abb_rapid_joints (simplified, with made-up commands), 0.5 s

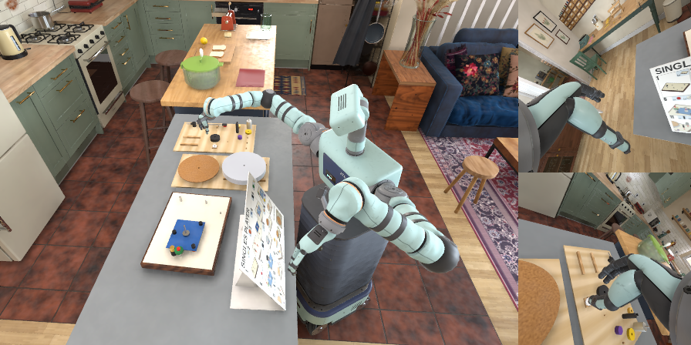R joints 37 97 -20 89 99 -117 126, 451 -618 178, 0 -1 -100, 13 -99 1, 33, tips 13 16 104, 20 62 105, 6 62 106. L joints 114 89 -62 99 129 -117 87, 496 331 391, 0 0 -100, -98 -20 0, 81, tips 13 10 103, 18 -89 104, 3 -90 105. Torso joints 211. Base. Camera 807 667 1089, -34 -65 -68, -89 45 1
T_ROB_R: MoveAbsJ [37.0,97.1,-20.0,89.2,99.4,-117.0,125.7], v10, fine, tool0;
T_ROB_R: g_MoveTo 33.2;
T_ROB_R: Set_thumb [13.0,16.2,104.4];
T_ROB_R: Set_index [20.2,61.7,105.3];
T_ROB_R: Set_middle [5.5,62.3,105.6];
T_ROB_L: MoveAbsJ [113.6,88.9,-62.1,98.8,128.6,-117.4,86.7], v10, fine, tool0;
T_ROB_L: g_MoveTo 80.6;
T_ROB_L: Set_thumb [12.7,10.3,103.3];
T_ROB_L: Set_index [17.8,-89.0,104.3];
T_ROB_L: Set_middle [3.5,-89.5,105.3];
Set_torso [211.5];
Set_base [0.0,0.0,0.0];

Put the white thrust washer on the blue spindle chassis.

T_ROB_R: MoveAbsJ [28.5,98.3,-25.2,84.5,100.6,-113.7,141.8], v200, fine, tool0;
T_ROB_R: Set_thumb [13.1,16.2,104.4];
T_ROB_R: Set_index [20.0,61.7,105.1];
T_ROB_L: MoveAbsJ [113.6,88.8,-62.1,98.7,128.5,-117.4,86.7], v10, fine, tool0;
